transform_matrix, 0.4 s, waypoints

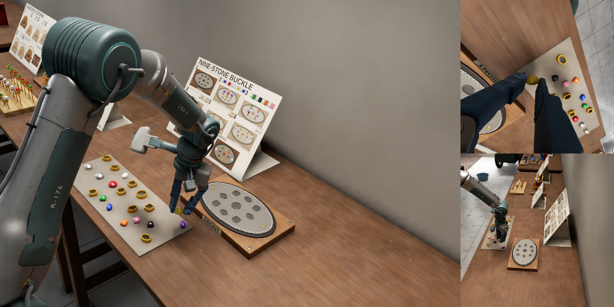R 537 104 85, -11 18 -98, -49 85 21, 21. Base. Camera -77 -452 785, 71 46 -54, 58 -81 7
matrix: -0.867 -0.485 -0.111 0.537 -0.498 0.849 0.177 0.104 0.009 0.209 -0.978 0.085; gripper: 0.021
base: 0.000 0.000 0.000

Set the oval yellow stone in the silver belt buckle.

matrix: -0.988 0.149 0.030 0.617 0.152 0.967 0.203 0.056 0.001 0.205 -0.979 0.093; gripper: 0.016
